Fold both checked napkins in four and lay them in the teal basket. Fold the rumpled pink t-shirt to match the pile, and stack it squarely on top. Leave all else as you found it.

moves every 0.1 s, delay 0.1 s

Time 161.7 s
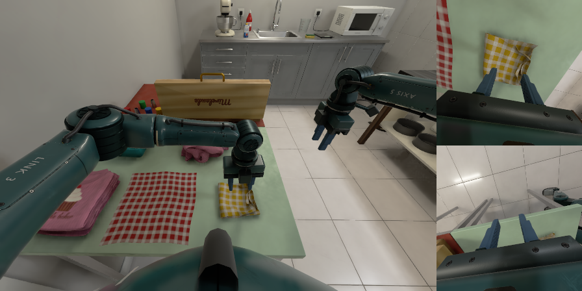C543 R584596355500600499500499400040e614532286 L516618325502600500600498505050e443548310 E500543

L478517500
L484516500500499498500
L490514500
L495514500
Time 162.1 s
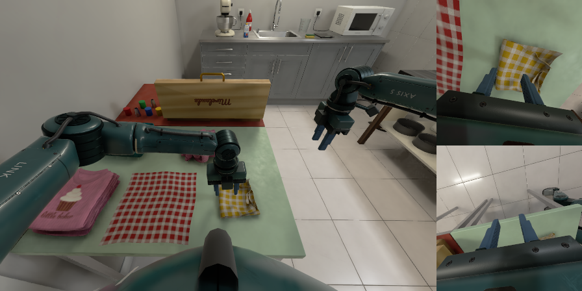C543 R584596355500600499500499400040e614532286 L507625325504600500600496505050e433551309 E500543

L498513500
L500513500
L500512500
L500511500
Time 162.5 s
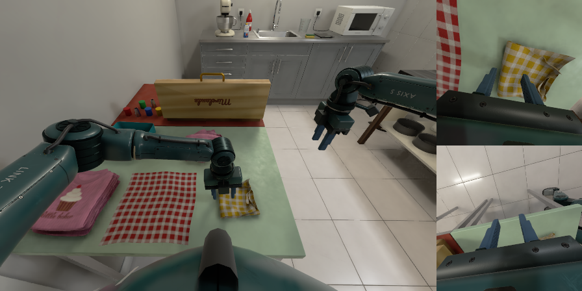C543 R584596355500600499500499400040e614532286 L505631325505600500600495506050e432555308 E500543

L500510500
L501506500
hold
hold
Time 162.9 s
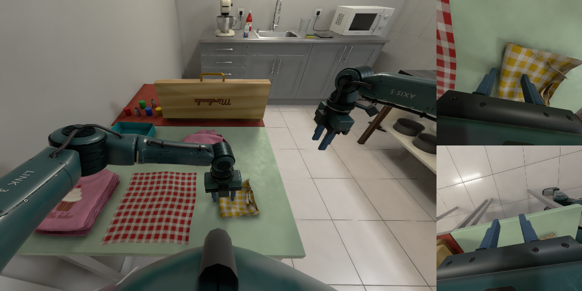C543 R584595355500600499500499400040e614532287 L505635325504600500600495506050e433557308 E500543

L500502500500500499496
hold
L499502500500500500496
L500502500500500500496
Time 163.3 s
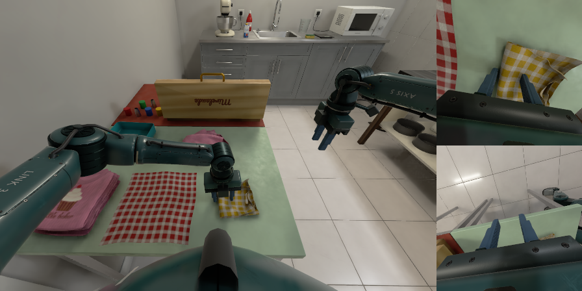C543 R584595355500600499500499400040e614532287 L505635325504600500600496506046e433557308 E500543

hold
L500502500500500499496
hold
L499502500500500500496
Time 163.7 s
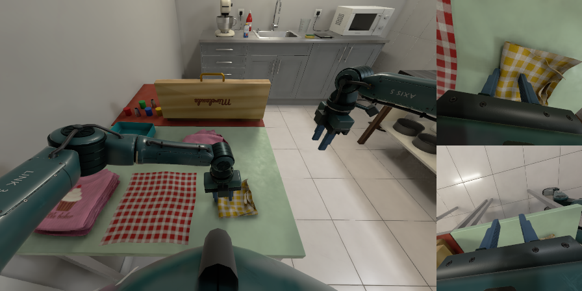C543 R584595355500600499500499400040e614532287 L505635325505600500600495506039e433557308 E500543

hold
L500502500500500500497
hold
L499502499500500500497
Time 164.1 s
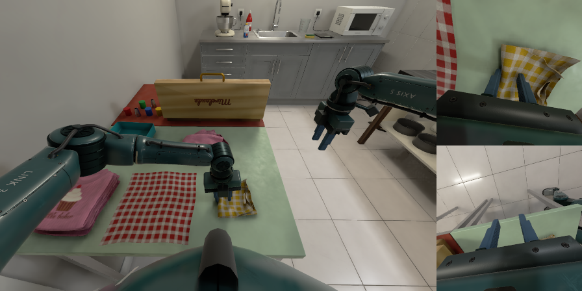C543 R583596355500600499500499400040e614532287 L505635325505600500600495506033e432557307 E500543

hold
L499502500
hold
L499502500500500500496
hold
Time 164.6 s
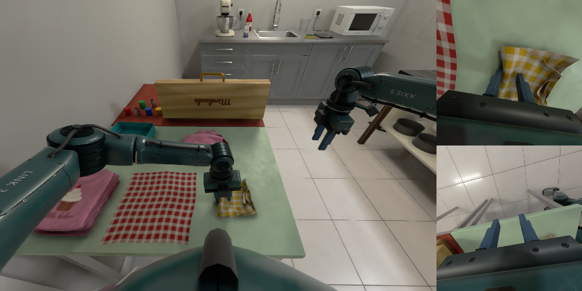C543 R584595355500600499500499400040e614532287 L505635325505600501600495506030e432557307 E500543

L498502499499500501497
hold
L498502500
hold
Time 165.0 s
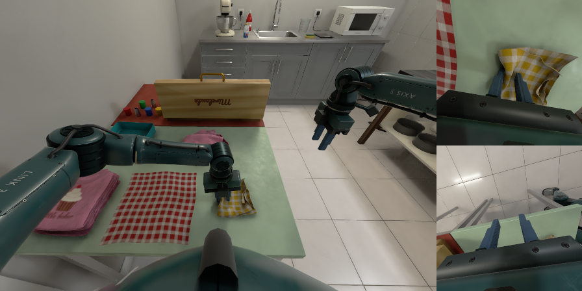C543 R583596355500600499500499400040e614532287 L505635325505600500600495506023e432557307 E500543

L498502500500500500496
hold
L498502500500500501497
hold
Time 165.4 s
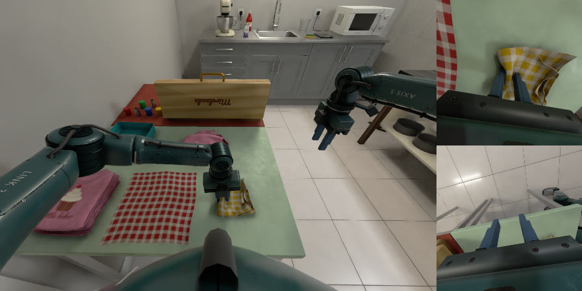C543 R584595355500600499500499400040e614532287 L505635325506600500600494505017e432557307 E500543

hold
hold
L498502500500500500496
hold
hold
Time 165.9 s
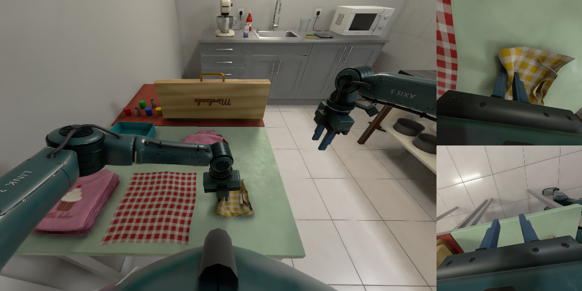C543 R583596355500600499500499400040e614532287 L504635325506600500600494505013e432557307 E500543

hold
L498502500500499501496
L497502500
L497503500500500501497
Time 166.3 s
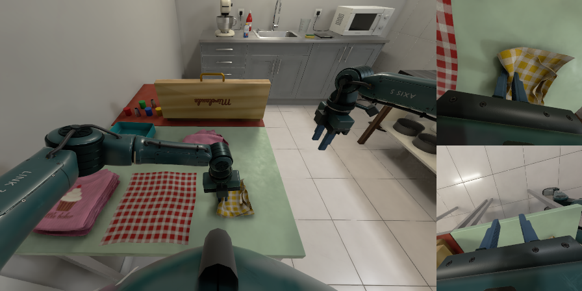C543 R583595355500600499500499400040e614532287 L504635325506600501600494506011e431557307 E500543

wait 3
L498502500
hold
L498501500
hold
L499501500
L499500500
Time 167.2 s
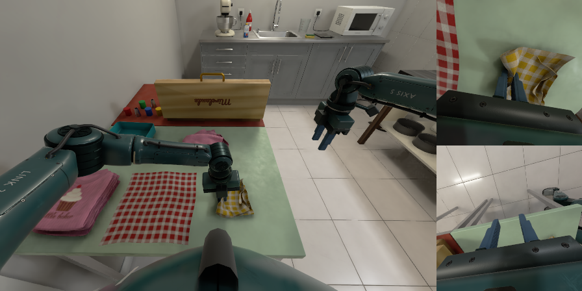C543 R583596355500600499500499400040e614532286 L504635325505600501600495505009e431557307 E500543

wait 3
L502494500499499501500
L503487500499499502500
L505483500500499502500e506489503
L505482500500499502500e506488503
